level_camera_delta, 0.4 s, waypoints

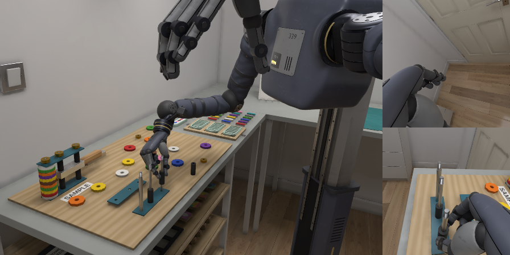R -75 498 914, 32 87 -38, -75 -1 -66, 4, tips 15 33 124, 16 59 125, 7 45 63, -10 43 56, -22 42 51. L 33 61 379, 0 100 0, 96 0 29, 96, tips 15 12 123, 21 -106 124, 4 -106 125, -13 -107 122, -28 -104 102. Camera 1423, 1 35 94, 100 -4 0

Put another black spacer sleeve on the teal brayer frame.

R500527500500500500496t501513496i502488495m500500500r501499501l501499500 L499500501500498500500
